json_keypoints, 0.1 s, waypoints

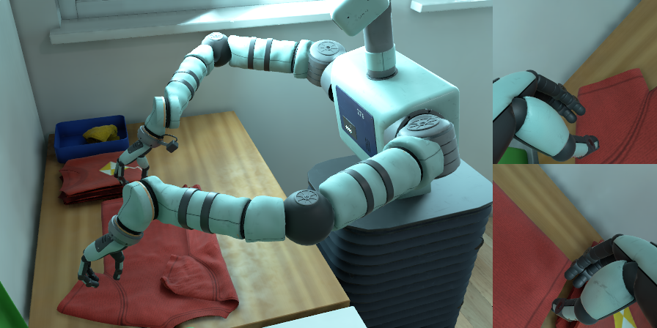R 656 -151 841, 0 0 -100, 100 -1 0, 24, tips 13 21 104, 18 58 105, 3 58 105. L 744 167 841, 0 0 -100, -100 0 0, 27, tips 13 -19 105, 18 -58 106, 4 -59 105. Base. Camera 677 906 1536, -24 -81 -53, -96 29 0
{"right": {"points": [656.1, -151.0, 961.5, 634.3, -150.6, 841.4, 678.3, -150.8, 841.5], "thumb": [12.7, 21.2, 104.3], "index": [17.8, 57.6, 105.0], "middle": [3.2, 58.0, 105.0]}, "left": {"points": [743.9, 167.3, 961.5, 720.6, 167.3, 841.5, 767.1, 167.1, 841.5], "thumb": [12.6, -19.5, 104.5], "index": [17.8, -58.4, 105.7], "middle": [3.5, -58.9, 105.0]}, "base": [0.0, 0.0, 0.000]}

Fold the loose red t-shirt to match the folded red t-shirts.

{"right": {"points": [656.0, -150.9, 961.8, 633.8, -150.4, 841.7, 678.9, -150.7, 841.9], "thumb": [12.8, 21.5, 104.2], "index": [17.8, 58.0, 104.6], "middle": [3.2, 57.9, 105.0]}, "left": {"points": [744.9, 167.5, 962.9, 720.4, 167.3, 843.1, 768.0, 167.1, 842.8], "thumb": [13.2, -19.5, 104.4], "index": [18.5, -58.5, 104.8], "middle": [3.5, -59.9, 104.5]}, "base": [-0.4, 0.0, 0.000]}
